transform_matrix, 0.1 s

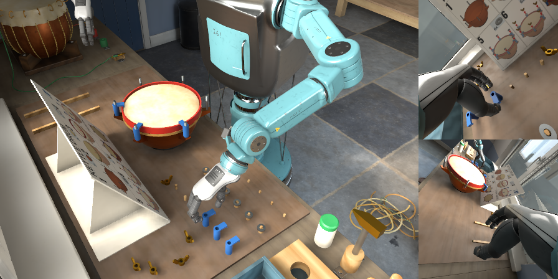R 499 -330 211, 0 0 -100, 62 79 0, 60, tips 15 9 124, 21 84 125, 4 84 125. L 657 400 63, 1 0 -100, -99 17 -1, 44, tips 15 -17 124, 24 -76 125, 6 -77 126. Base. Camera 1046 800 790, -52 -53 -67, -71 71 -1
right matrix: -0.785 0.619 -0.003 0.499 0.619 0.785 -0.001 -0.330 0.001 -0.003 -1.000 0.211; gripper: 0.060; thumb: 0.015 0.009 0.124; index: 0.021 0.084 0.125; middle: 0.004 0.084 0.125
left matrix: -0.167 -0.986 0.010 0.657 -0.986 0.167 0.002 0.400 -0.004 -0.009 -1.000 0.063; gripper: 0.044; thumb: 0.015 -0.017 0.124; index: 0.024 -0.076 0.125; middle: 0.006 -0.077 0.126
base: 0.000 0.000 0.000

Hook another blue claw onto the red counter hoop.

right matrix: -0.785 0.619 -0.002 0.499 0.619 0.785 -0.001 -0.330 0.001 -0.002 -1.000 0.212; index: 0.021 0.083 0.125; middle: 0.004 0.085 0.125
left matrix: -0.167 -0.986 0.010 0.656 -0.986 0.167 0.002 0.400 -0.004 -0.009 -1.000 0.053
